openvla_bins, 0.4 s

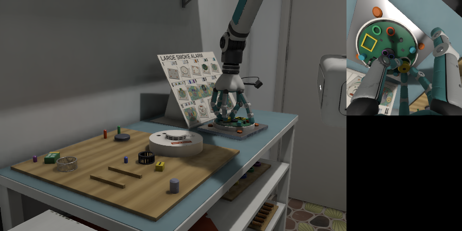R 190 2 1126, -4 98 20, -86 6 -51, 25, tips 0 -20 146, 90 -30 145, 12 17 146, -13 17 146, -97 -32 142. Base. Camera 326, 0 -97 -23

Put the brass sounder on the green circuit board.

129 130 129 129 127 129 16 128 128 128 128 128 128 128 128 128 128 128 128 128 128 128 128 128 128
